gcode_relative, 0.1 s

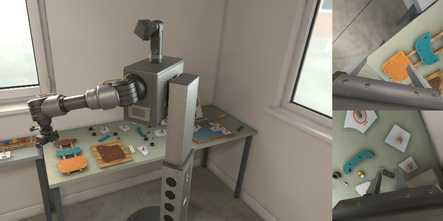R 360 -511 92, 0 1 -100, 48 -88 0, 36. L 577 258 132, 0 0 -100, 0 -100 0, 110. Base. Camera -482 1143 970, 34 -85 -41, -92 -39 5

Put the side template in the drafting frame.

T1 G91 G1 X20.6 Y-2.5 Z-3.3 A0.0 B0.1 C1.0 S35.6
